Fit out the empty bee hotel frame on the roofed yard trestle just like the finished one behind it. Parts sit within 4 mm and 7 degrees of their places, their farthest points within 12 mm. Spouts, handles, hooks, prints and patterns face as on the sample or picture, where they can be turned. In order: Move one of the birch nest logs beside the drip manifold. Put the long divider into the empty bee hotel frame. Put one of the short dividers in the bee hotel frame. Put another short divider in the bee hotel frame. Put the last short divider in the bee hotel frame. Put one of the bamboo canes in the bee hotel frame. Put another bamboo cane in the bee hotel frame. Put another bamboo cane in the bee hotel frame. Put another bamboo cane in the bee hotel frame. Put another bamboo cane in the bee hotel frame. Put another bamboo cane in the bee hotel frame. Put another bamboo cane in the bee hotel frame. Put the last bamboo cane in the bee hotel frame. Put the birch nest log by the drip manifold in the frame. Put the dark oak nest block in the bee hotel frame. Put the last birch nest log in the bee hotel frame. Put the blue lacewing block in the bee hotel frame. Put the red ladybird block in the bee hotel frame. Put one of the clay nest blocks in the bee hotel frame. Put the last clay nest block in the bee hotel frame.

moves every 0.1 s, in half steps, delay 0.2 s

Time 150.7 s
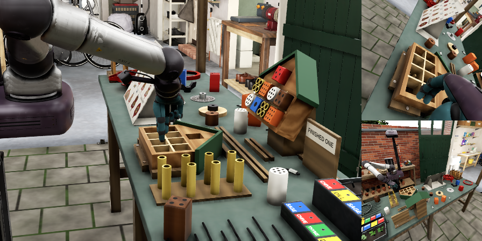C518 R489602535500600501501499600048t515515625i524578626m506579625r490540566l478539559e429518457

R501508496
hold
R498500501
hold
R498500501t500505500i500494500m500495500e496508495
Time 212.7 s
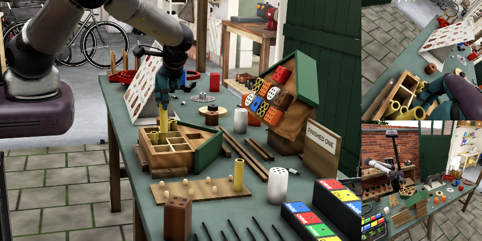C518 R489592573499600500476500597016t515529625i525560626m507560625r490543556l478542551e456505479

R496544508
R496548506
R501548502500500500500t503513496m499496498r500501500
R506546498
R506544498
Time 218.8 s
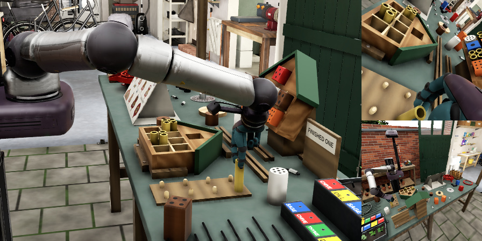C518 R540617526500600500495500600017t515530624i524561625m506562625r490540564l479539558e466535473

R498442501l500500498
R495414504500498500500t500511497r500500497l500500498
R483396512500496500500r500500497l500500498
R465394527500494500500
R430418554500492500500r500501497l500501498e461438492
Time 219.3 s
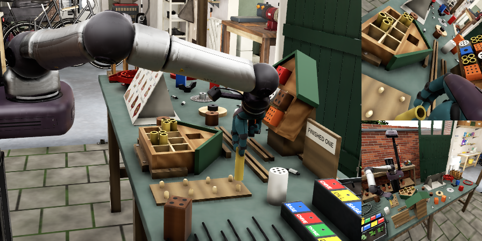C518 R540606526500600500495500600016t515530624i524561625m507562625r490540560l479540555e465531473

R400448578500490500500e456444488
R378472594500490500500e454448489
R371482598500490500500r499501499l500501499e458448496
R370484601501490502500e465450502
R370486601501490502500e471452508
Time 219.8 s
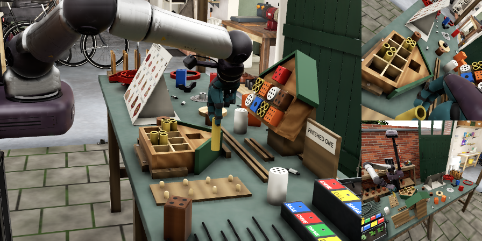C518 R522592540501600500488500599016t515530624i524561625m507562625r490541557l479541552e457517472

R369486599501490502500r500502499l500500499
R373488596500490500500
R386494587502490499500
R403502574502490499500
R433510551
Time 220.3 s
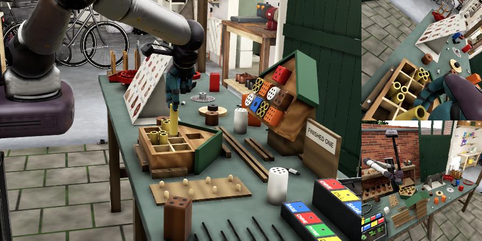C518 R494589562500600499481501598016t515530624i524561625m507562625r490543556l478541551e450505474

R457516530501496502500
hold
R493506505
hold
R498500501
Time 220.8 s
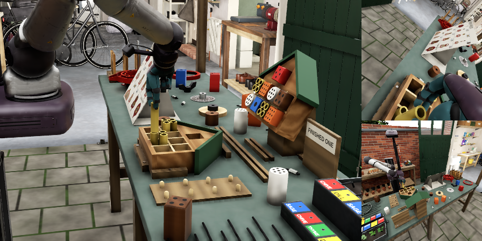C518 R483591571500600500477500597016t515530624i524561625m507562625r490543556l478541551e451501478

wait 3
R497500499
hold
hold
R497510497501500497500
R497522497503500497500
R499532503
R503538508
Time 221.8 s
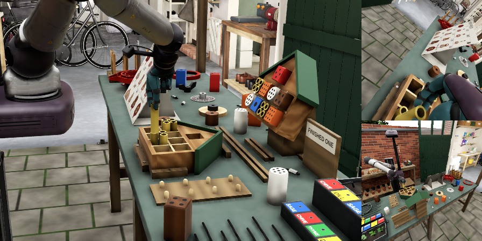C518 R483592571500600500477500597016t515530624i524561625m507562625r490543556l478541551e451502478

R504544511
R503548509
R499548503
R496546495
R494544494
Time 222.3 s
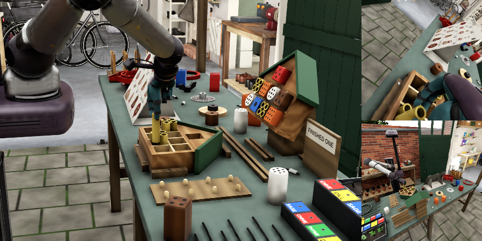C518 R483601573501600501477499597016t515530624i524561625m507562625r490543556l478541551e457506478

R494540496
R497536499
R498530501
R499520503
hold
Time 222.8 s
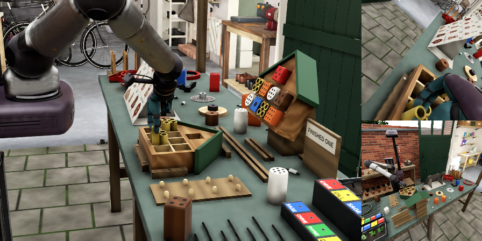C518 R483611572501600501477499597016t515530624i524561625m507562625r490543556l478541551e461511479

hold
hold
R499500498t500506499i500498500m500497499
R499496498t500501500i500500501m500500501
R499488498t500498500i500502500m500502500
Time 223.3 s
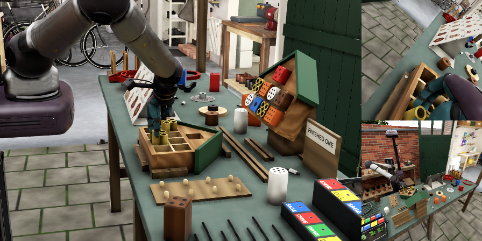C518 R483613572501600501477499597016t515530624i524560625m507562625r490543556l478541551e462512479

R497480499t500496500i500504500m500504500
R499472498t500490499i500511499m500512499r500499502l500499501
R506468494502504499500t500479499i500523500m500523499r500497503l501497503
R527472480500508500500t500478500i500524501m500524500r500499505l501498505
R552478461500514500500i500517500r500499503
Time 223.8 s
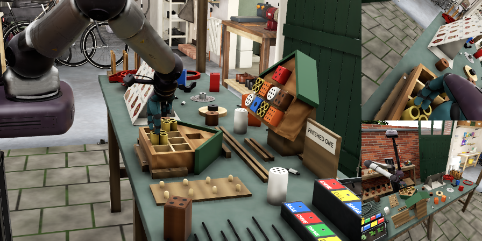C518 R483610572501600501477499597032t515522624i524569625m507570625r490542557l478541551e461511479

R582484439500520500500t500493500r500500502
R603488426500524500500r500500504l500501503
R616492415500526500500e488528472
R621494411498528501500l500500503e495530479
R623494410498528501500r500500502
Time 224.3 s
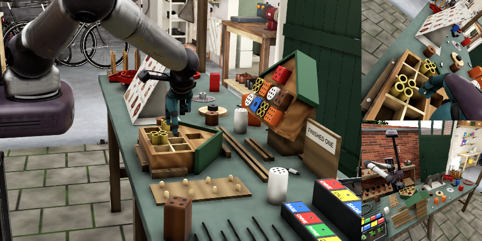C518 R499605561501600501490499599072t515503624i524590625m507591626r490541563l478539557e456511474

R623492410498528501500
R621492411500528500500r500499501
R621492411500528500500r500499501
R621494411498528501500
R622492413497528499500
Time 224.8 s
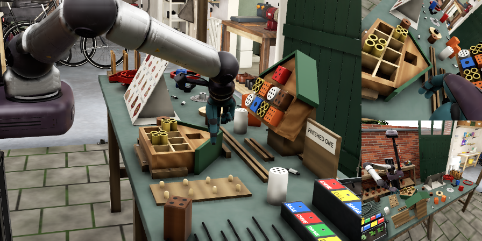C518 R527604541500600501511499599073t514503624i524590625m507591626r490541566l478539559e457518471

R620494413497528499500
R614496415497528499500
R601502426500526500500
R582508439500522500500
R556514459499516498500
